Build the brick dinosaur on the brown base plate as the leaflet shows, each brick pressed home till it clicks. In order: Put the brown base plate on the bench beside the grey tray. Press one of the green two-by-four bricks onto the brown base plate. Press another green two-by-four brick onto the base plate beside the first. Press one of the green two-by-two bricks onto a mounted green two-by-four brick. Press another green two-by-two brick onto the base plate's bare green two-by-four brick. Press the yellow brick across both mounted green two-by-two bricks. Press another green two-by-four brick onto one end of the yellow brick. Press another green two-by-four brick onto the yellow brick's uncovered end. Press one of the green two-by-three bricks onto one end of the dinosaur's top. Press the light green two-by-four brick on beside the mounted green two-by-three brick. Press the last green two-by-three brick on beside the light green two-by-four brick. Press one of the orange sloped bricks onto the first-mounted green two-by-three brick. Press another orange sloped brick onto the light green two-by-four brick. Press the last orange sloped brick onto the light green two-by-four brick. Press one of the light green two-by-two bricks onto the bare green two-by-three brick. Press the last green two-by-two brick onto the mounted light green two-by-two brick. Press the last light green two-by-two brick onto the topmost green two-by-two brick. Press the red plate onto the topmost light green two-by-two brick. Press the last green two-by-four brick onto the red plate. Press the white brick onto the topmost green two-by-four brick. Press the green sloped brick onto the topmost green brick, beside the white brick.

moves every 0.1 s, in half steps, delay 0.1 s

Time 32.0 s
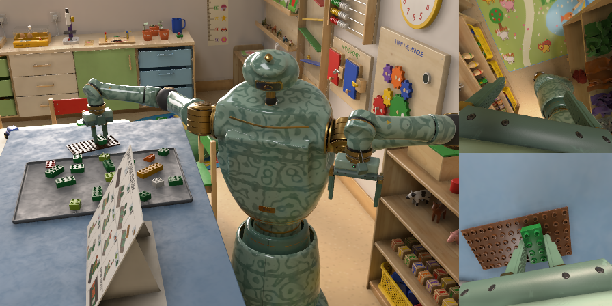C525 R368719743500600501585500553031e441672737 L582684561500600500406500533110e651641583

hold
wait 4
R501498501
hold
hold
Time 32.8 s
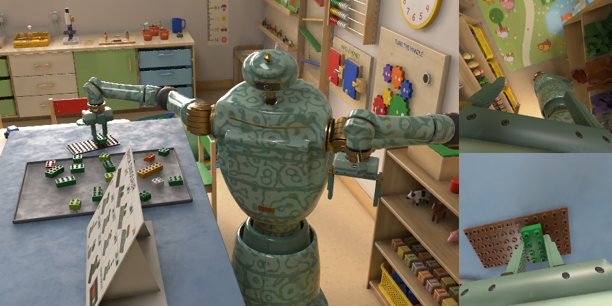C525 R368718743499600501585500553031e441672737 L582684561500600499406500533110e651641583

hold
R501504501
R501508501
hold
R499502501500500500510
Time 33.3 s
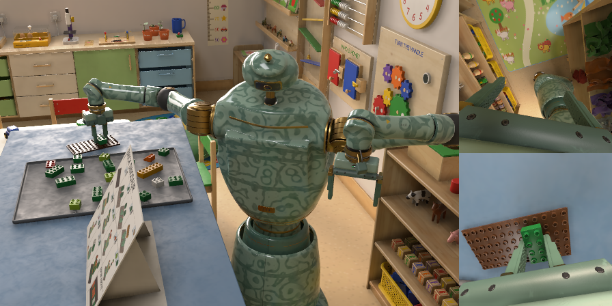C525 R368719743499600501585500553031e441672737 L582684561500600500406500533110e651641583

R499502501500500500508
R500502500
hold
R500500500
R500492500
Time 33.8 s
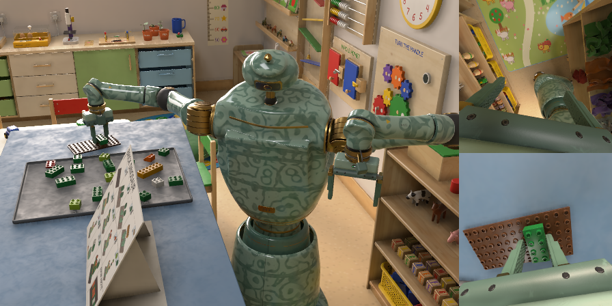C525 R368719743499600502585500553039e441672737 L582684561500600500406500533110e651641583

R500484500
R500486500
hold
hold
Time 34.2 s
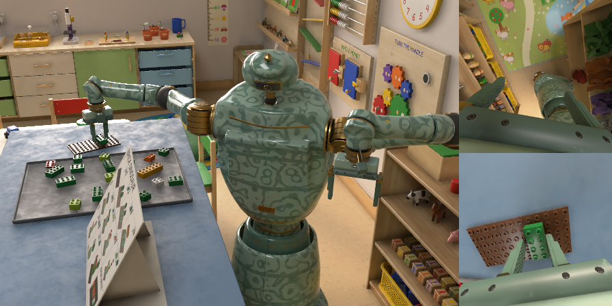C525 R368717743499600502585500553039e441671737 L582684561500600500406500533110e651641583

R500500500500500500461
hold
hold
hold
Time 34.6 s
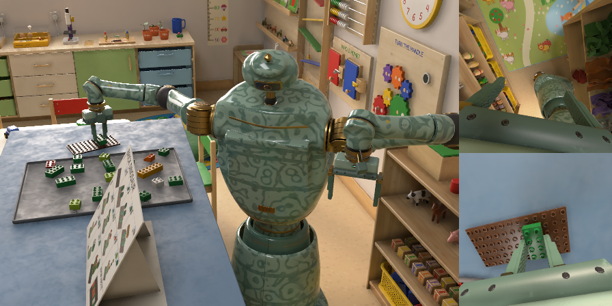C525 R368717743499600502585500553031e441671737 L582684561500600499406500533110e651641583

hold
hold
R500498503497500503500
R500498503496500507500
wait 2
R501500499
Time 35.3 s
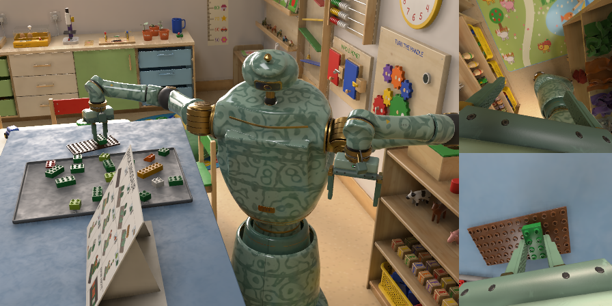C525 R368717743496600500584503553031e442672738 L582684562500600499406500533110e651641583

R503502497
R503502500
R503504503
R500512503
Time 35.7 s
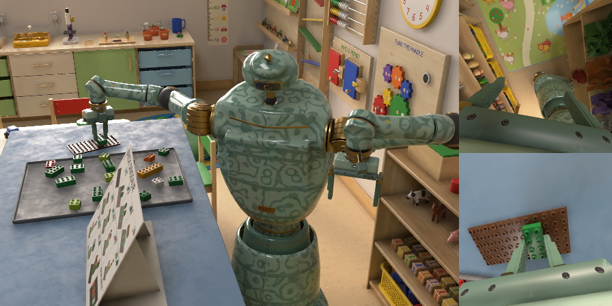C525 R368717743496600500584503553031e443672738 L582684561500600500406500533110e651641583

R499524501
R497532500500500500500
R497538500
R497532500
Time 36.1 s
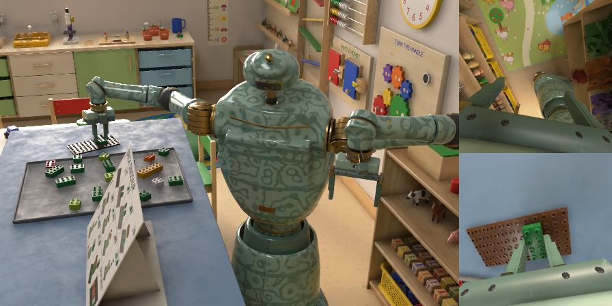C525 R369719743496600500584504553032e442673738 L582684561500600500406500533110e651641583

R497526500
R497512500
R497496500
R497494500
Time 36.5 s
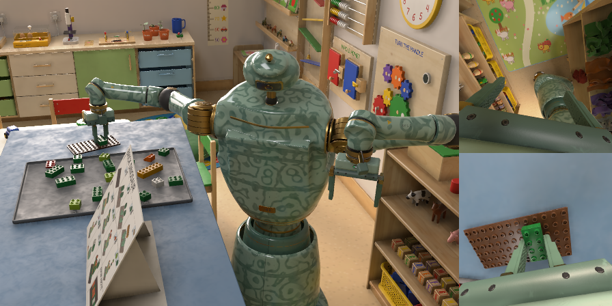C525 R369719743497600501584503553031e442672738 L582684561500600500406500533110e651641583

R500494500
R501496501
hold
R500500500
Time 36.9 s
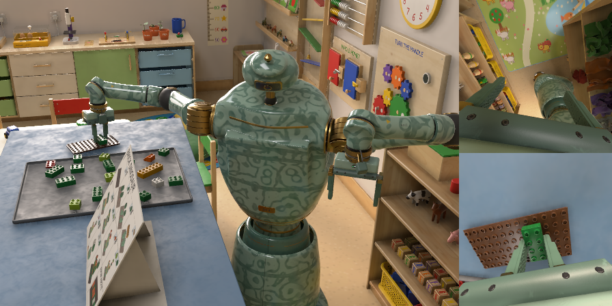C525 R368718743496600499584504553031e443672738 L582684561500600499406500533110e651641583

R500510500501500499500
R501520499504500496500
R500526500
R500534500
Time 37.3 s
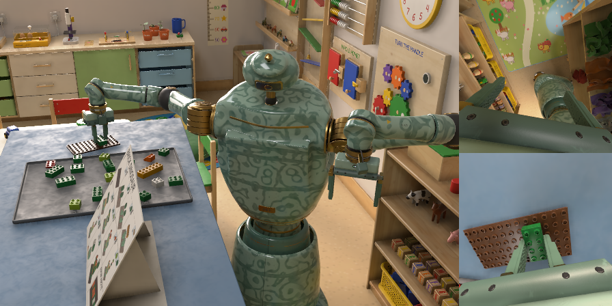C525 R368719743497600501584502554031e442672737 L582684561500600500406500533110e650641583

R500536500
R500534500
R501516501
R501498501
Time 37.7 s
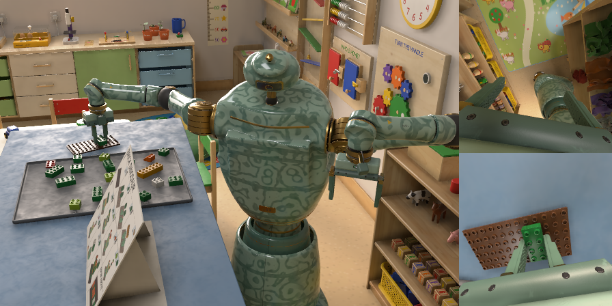C525 R368719743498600503584501554031e441672737 L582684561500600500406500533110e651641583

R500496500
R500494500497500500500
hold
hold
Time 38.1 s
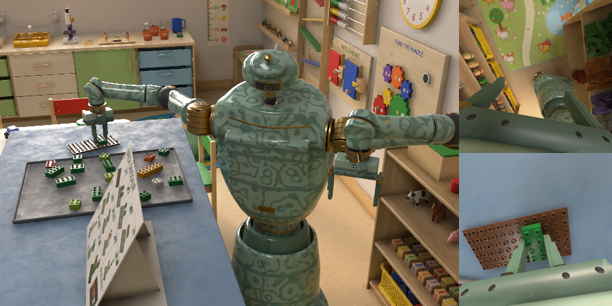C525 R368718743498600501584501554031e442671737 L582684561500600499406500533110e651641583

hold
R501500501500500500510
R501500501500500500508
hold
R500498500
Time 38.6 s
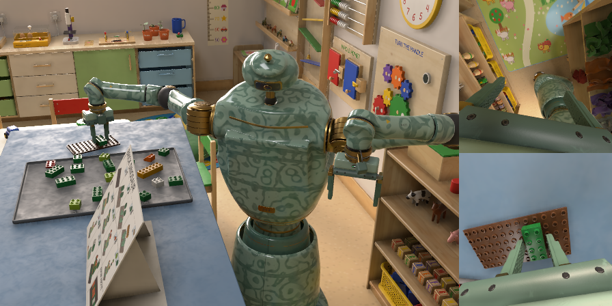C525 R368718743498600501584501554039e442671738 L582684561500600499406500533110e651641583

hold
R500494500
R500494500
hold
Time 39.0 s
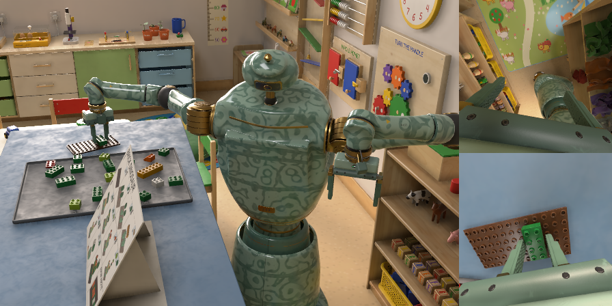C525 R368718743498600501584501554039e442670738 L582684561500600499406500533110e651641583

R500498500
R501498501500500500461
hold
hold
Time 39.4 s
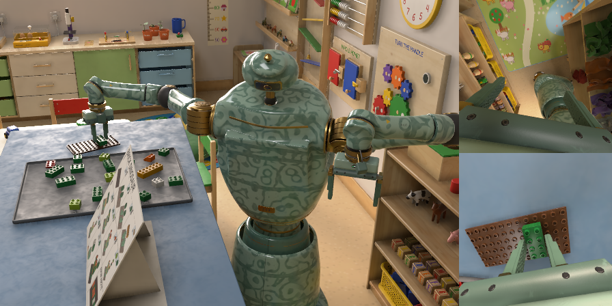C525 R368717743498600501584501554031e442670738 L582684561500600500406500533110e651641583

R500500500
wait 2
R500510500501500499500
R501520501
R501532501
R501540501
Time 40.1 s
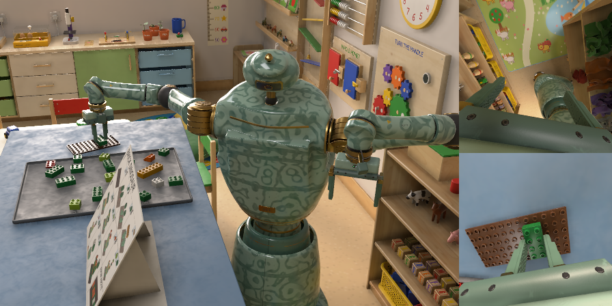C525 R368718743498600502585501553032e442671737 L582684561500600500406500533110e651641583

R501536501
R499526501
R500510503e501508501
R500492503e503498503
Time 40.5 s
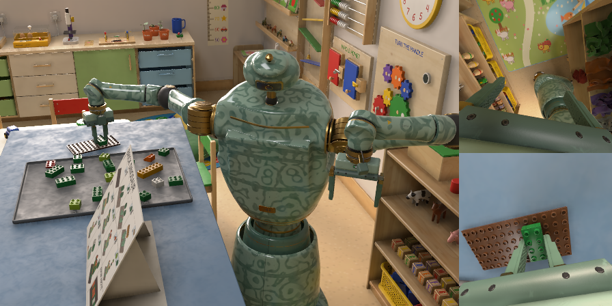C525 R369719743499600502584499554031e441671737 L582684561500600500406500533110e651641583

R500488500e501498501
hold
hold
hold
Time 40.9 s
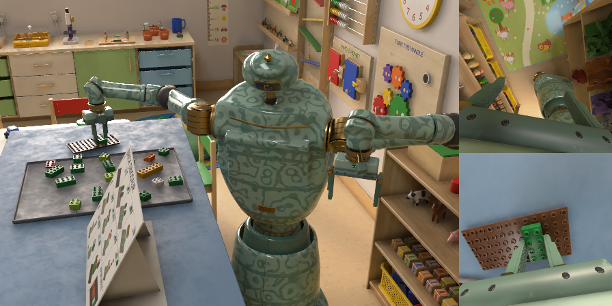C525 R369718743499600502584500554031e441671737 L582684561500600500406500533110e651641583

hold
R501498501
R501498501500500500514
hold
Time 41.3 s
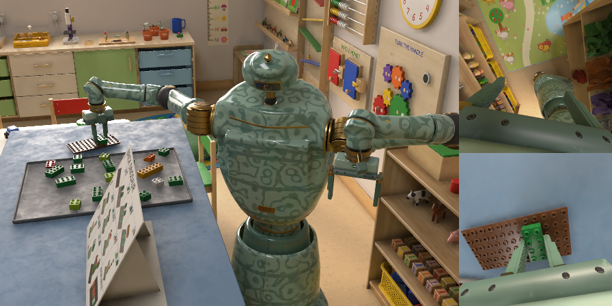C525 R369718743499600502584500554045e442671737 L582684561500600499406500533110e651641583

hold
R500484500
R500464500
R504458484
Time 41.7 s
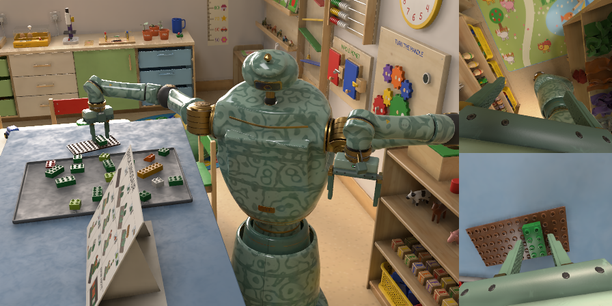C525 R369714743499600502585500553045e441668738 L582684561500600499406500533110e651641583

R507466463500504500500
R513478436500506497500
R518486410500508497500e504510501
R521492396499510499500
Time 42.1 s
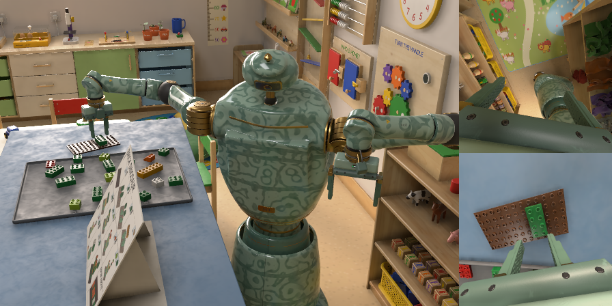C525 R371709731500600502586499550045e443667738 L582684562500600499406500533110e651641583

R520494393499510499500
R520496393499510499500
R522498392499510499500
R522498392499510499500
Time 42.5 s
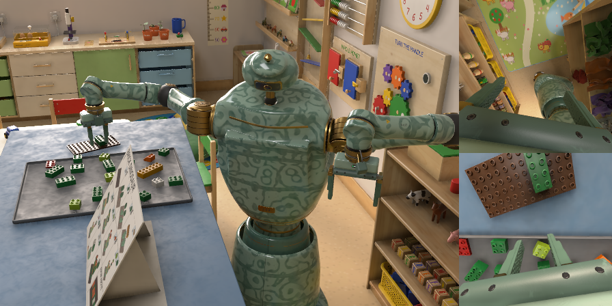C525 R375708708499600502590500543045e440670737 L582684561500600499406500533110e651641583

R522500392499510499500
R520502393499510499500
R520502393499510499500e457496473
R520502390499508499500e452496469
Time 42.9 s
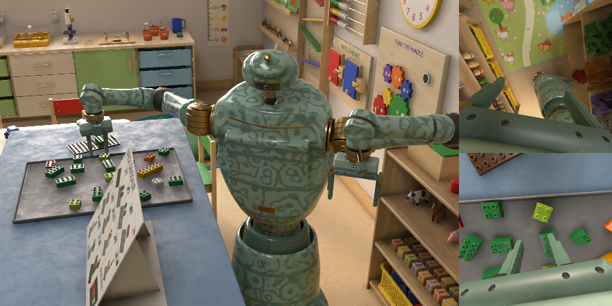C525 R380709686500600501593500537045e433671732 L582684561500600499406500533110e651641583

R520504393499508499500e448508459
R520506393499510499500
R520506393499510499500
R520506393499510499500
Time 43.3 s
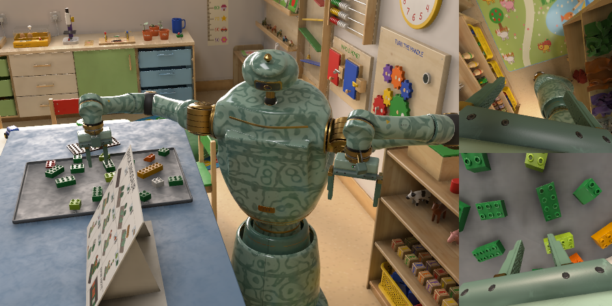C525 R384710663500600501595499530045e421672723 L582684561500600500406500533110e651641583

R521508396497510500500
R519508397499508501500e447504434
R518508405500508500500e451498435
R514508420500508500500e463496443 Le500500500
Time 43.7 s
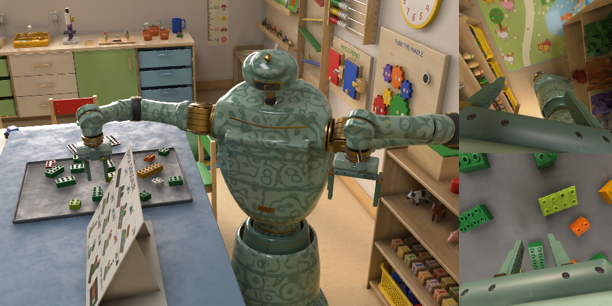C525 R388712642500600501597500524045e411672709 L582684561500600499406500533110e651641583

R511506442499506499500
R506502464
hold
hold
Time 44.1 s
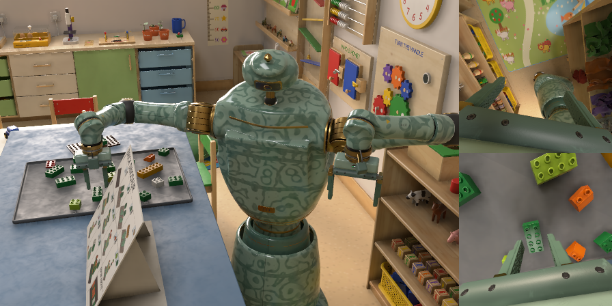C525 R390713634500600501598499521045e407671703 L582684561500600500406500533110e651641583

R501500501
hold
hold
R499508501500502500500
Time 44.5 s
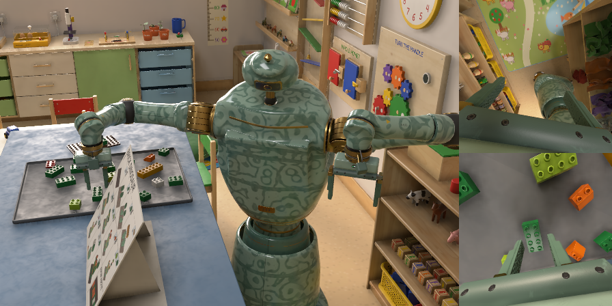C525 R390713634500600500598499521045e407671703 L582684561500600500406500533110e651641583

R496518502499504501500
R496526502499504501500
R497526500
R500518500
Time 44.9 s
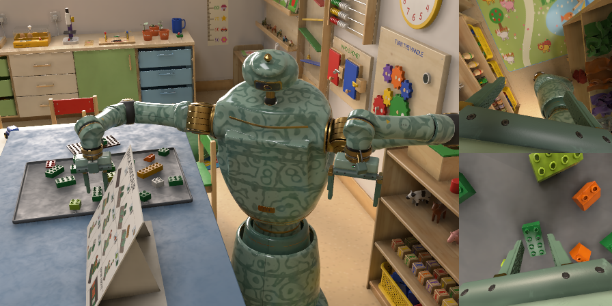C525 R389718634500600500598500519045e407672704 L582684561500600500406500533110e651641583

hold
hold
R500498500500500500460
R500500500500500500460
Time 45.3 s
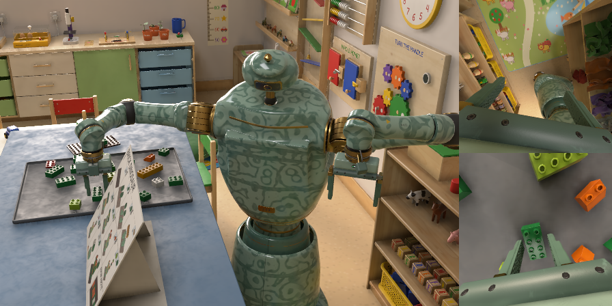C525 R389719634500600500598500519038e407672704 L582684561500600500406500533110e651641583

R500500500500500500462
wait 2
R501490501
R501476501
R500460503
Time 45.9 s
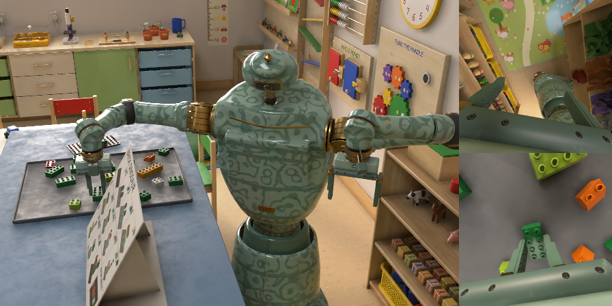C525 R389718634500600500598500519031e407672704 L582684561500600500406500533110e651641583

R499450501
R500452500
R500462500
R501478501
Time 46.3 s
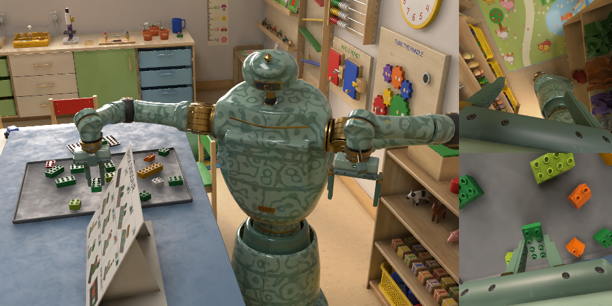C525 R389708634500600500598500519031e406670702 L582684561500600500406500533110e651641583

hold
hold
hold
B500499496
B500498488
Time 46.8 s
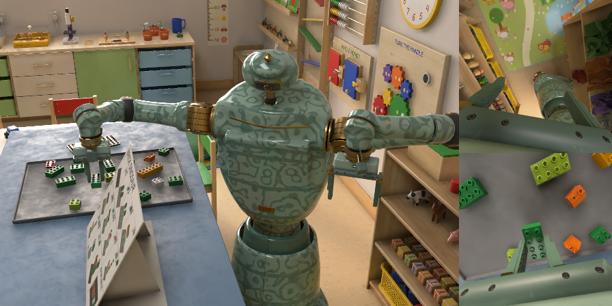C525 R389707634500600500598500519031e406669703 L582684561500600500406500533110e650641583

B499496477
B498494465
B498492454
B497491445
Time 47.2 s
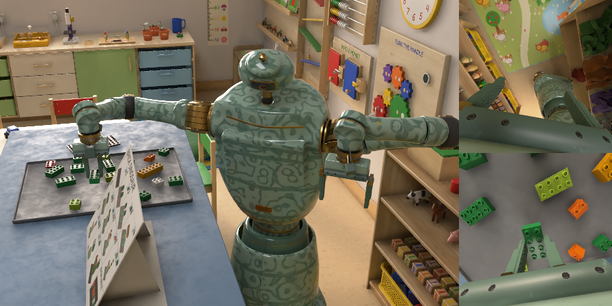C525 R385707647500600500599500512031e407669717 L571684560500600500409500540110e639641575

B497490437
B496489430
B496487424
B496487420
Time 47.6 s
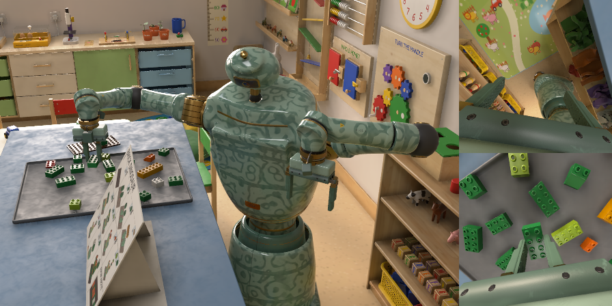C525 R378707680500600500600500493031e414669746 L545684560500600500418500557110e613641562

B496486418
B496486418
B496486419
B496487421
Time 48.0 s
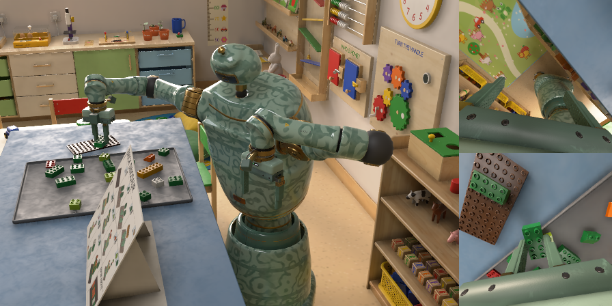C525 R378707723500600500595500469031e429669779 L512684567500600500433500575110e578641552

B496488426
B496489432
B497490439
B498491447
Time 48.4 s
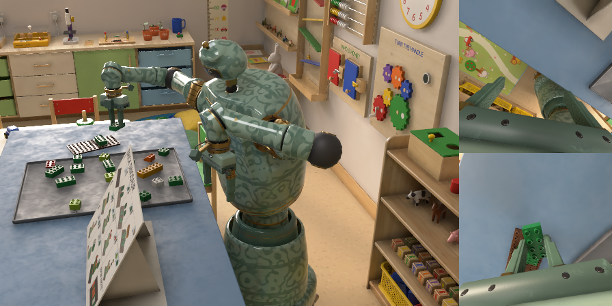C525 R387707760500600500587500450031e447669803 L485684580500600500450500587110e548641551

B498493457
B498495468
B499497480
B500498491
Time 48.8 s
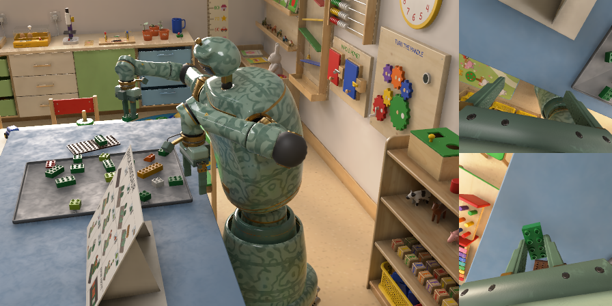C525 R395707780500600500580500441031e458669814 L472684589500600500461500592110e534641553

hold
hold
hold
hold
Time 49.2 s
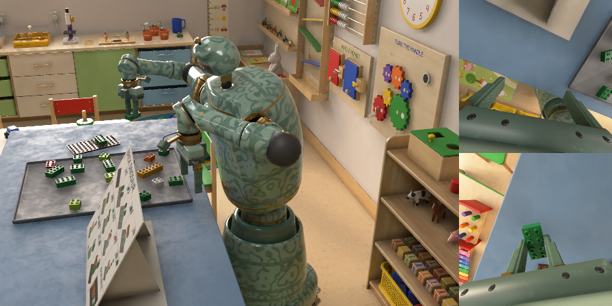C525 R396707781500600500580500440031e458669814 L471684589500600500462500592110e533641553

hold
R491498489500492500500
R479496475500482500500
R468494461500472500500
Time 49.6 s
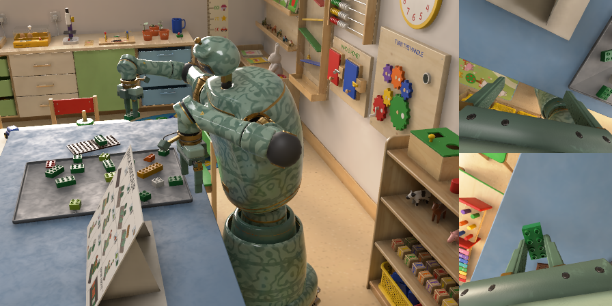C525 R394706779500600500583500445031e455668813 L471684590500600500462500592110e533641553

R460494455500466500500
R456494451499464501500
R454494449500462503500
R456496448500462503500
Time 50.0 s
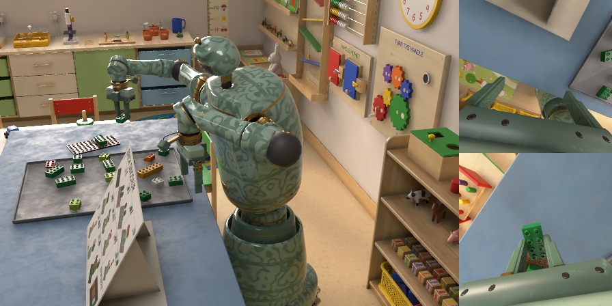C525 R385706769500600500595500468031e444664809 L471684589500600500462500592110e533641553

R456496448500462500500
R454498449500464500500
R454498449499464501500
R456500451499462501500
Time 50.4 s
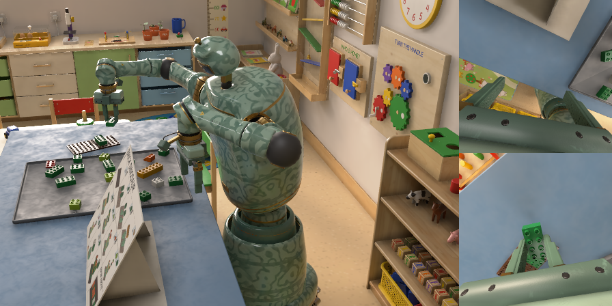C525 R375706757501600500600499494031e432660801 L471684589500600500462500592110e533641553

R456500451500462503500
R456502448500462503500e453480456
R456502448499464501500
R456504451499464501500
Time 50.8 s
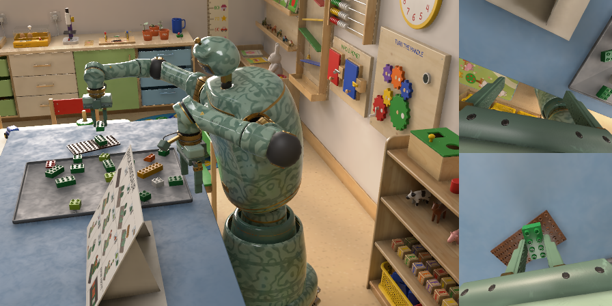C525 R366706747500600500598500522031e423657792 L471684589500600500462500592110e533641553

R457510452499464501500
R462520456501464501500
R466526460501468501500
R473524470499474501500
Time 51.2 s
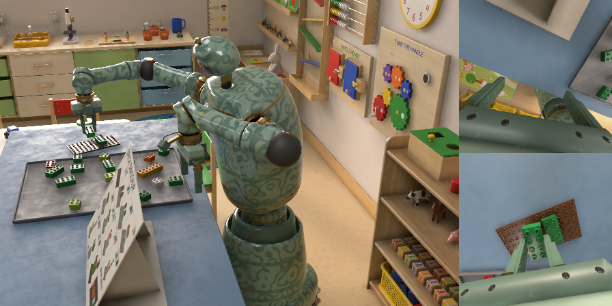C525 R358710737501600501589499546031e415656782 L471684589500600500462500592110e533641553

R481518479499480501500
hold
R497502497
hold
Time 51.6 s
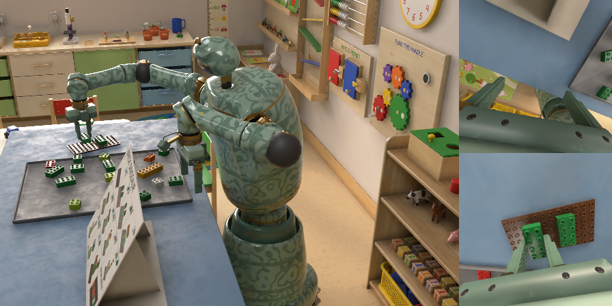C525 R355713734500600500585500553031e413657779 L471684589500600500462500592110e533641553

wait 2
R500502500501498499500
R500514500
R501526499500500500500
R501524499
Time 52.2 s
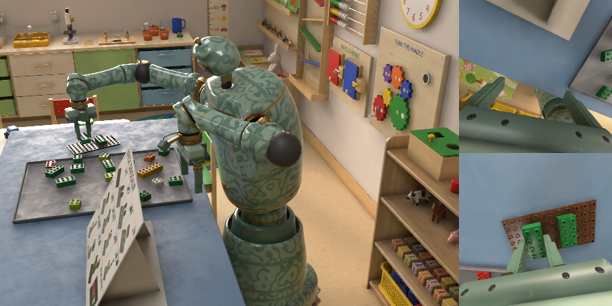C525 R355715734501600501584499554031e412658778 L471684589500600500462500592110e533641553

R501516499
R503508497
R504504496
R504502501
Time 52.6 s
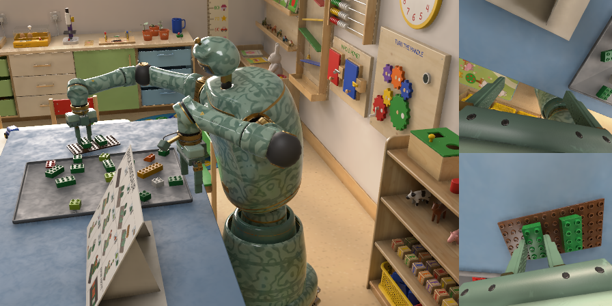C525 R355718734500600500584500554031e412659779 L471684589500600500462500592110e533641553

R503504503
R502514504
R500524503
R499534501
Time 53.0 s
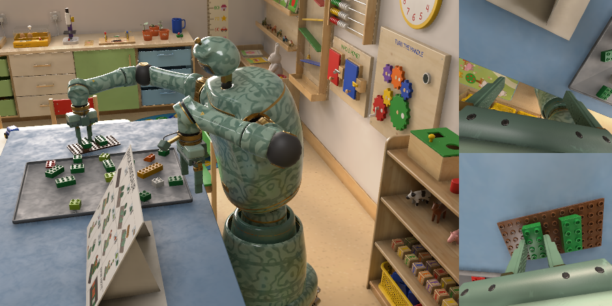C525 R355718734500600500584500554031e412660779 L471684589499600500462500592110e533641553

R500542503
hold
R500520503
R500506503
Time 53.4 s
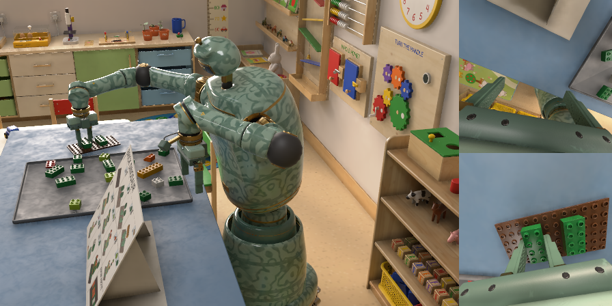C525 R355721733500600500584500554031e412661778 L471684589499600500462500592110e533641553

R500492503
R500490503
R501490501
hold
